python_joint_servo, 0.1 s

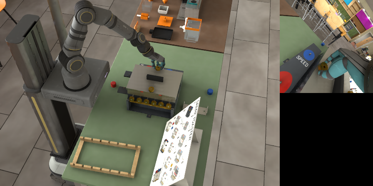R joints -49 18 -18 121 -55 18 83, 454 197 172, 0 -1 -100, 100 0 0, 13, tips 13 20 104, 13 56 105, 5 37 53. Torso joints 587. Base. Camera 730 -1027 1458, -19 61 -77, 96 27 -3
arm.servo_j([-0.860, 0.310, -0.309, 2.110, -0.960, 0.316, 1.449])
arm.gripper.move(0.013)
arm.move_thumb(0.013, 0.020, 0.104)
arm.move_index(0.013, 0.056, 0.105)
arm.move_middle(0.005, 0.037, 0.053)
torso.move(0.587)
base.move(0.000, 0.000, 0.000)

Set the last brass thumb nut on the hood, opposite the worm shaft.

arm.servo_j([-0.861, 0.311, -0.311, 2.112, -0.964, 0.315, 1.453])
arm.gripper.move(0.012)
arm.move_thumb(0.013, 0.021, 0.104)
arm.move_middle(0.005, 0.038, 0.052)
